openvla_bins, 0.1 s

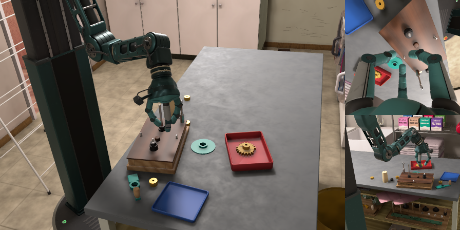R -20 25 1133, 7 84 53, -18 -51 84, 33, tips 0 -25 152, 22 12 152, -22 13 152. Base. Camera 747, -7 -85 -52

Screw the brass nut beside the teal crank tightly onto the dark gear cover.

122 142 118 128 128 128 58 128 128 128 128 128 128 128 128 128 128 128 128
